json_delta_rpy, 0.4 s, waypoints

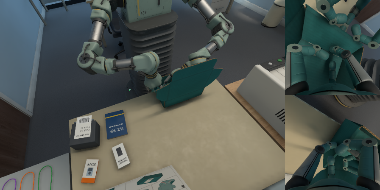R 461 -124 58, 0 15 -99, 0 99 15, 12, tips 0 5 144, 16 6 107, -18 6 108. L 460 -64 45, 0 -73 -68, -47 -60 65, 11, tips 0 -2 146, 16 -9 108, -17 -9 108. Base. Camera 906 -321 704, -57 15 -81, 35 93 -7

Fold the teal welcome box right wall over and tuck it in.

{"right": {"position": {"x": -1.7, "y": 7.4, "z": 4.6}, "rotation": {"roll": 0.6, "pitch": 0.2, "yaw": 0.1}, "grip": 0.13, "thumb": {"thumb_x": 0.0, "thumb_y": 7.7, "thumb_z": -5.2}, "index": {"index_x": 0.0, "index_y": 2.1, "index_z": 1.0}, "middle": {"middle_x": 1.1, "middle_y": 2.6, "middle_z": 0.0}}, "left": {"position": {"x": -1.4, "y": -20.8, "z": -13.5}, "rotation": {"roll": 0.0, "pitch": -0.1, "yaw": 0.0}, "thumb": {"thumb_x": 0.0, "thumb_y": 3.1, "thumb_z": 1.5}, "index": {"index_x": 0.1, "index_y": -0.1, "index_z": -0.1}, "middle": {"middle_x": 0.0, "middle_y": -0.1, "middle_z": 0.4}}}
